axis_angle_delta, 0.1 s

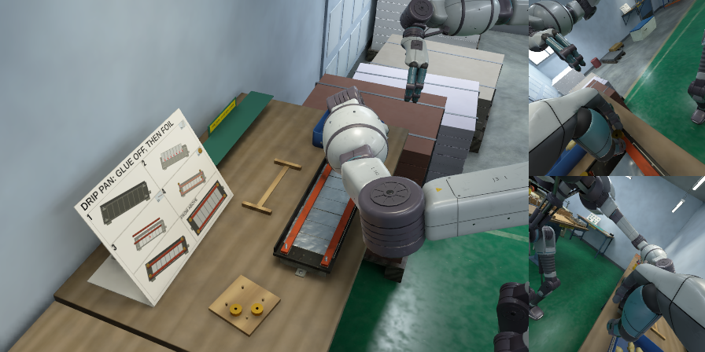R 547 -289 190, -6 27 -96, -17 94 28, 35, tips 21 31 153, 29 85 155, 6 86 155. L 611 -66 75, 0 0 -100, 38 93 0, 16, tips 22 -38 153, 31 -76 155, 6 -73 155. Base. Camera 425 1113 962, 31 -71 -64, -92 -40 0

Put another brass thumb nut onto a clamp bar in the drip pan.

right position: 0.0 0.0 0.0; gripper: 3.4; thumb: 0.0 0.1 0.0; middle: 0.0 0.0 0.0
left position: -0.1 -0.1 -0.3; gripper: 0.1; thumb: 0.1 -1.8 -0.5; index: -0.1 1.3 -0.5; middle: 0.0 0.5 -0.2
base: 0.0 0.0 0.0
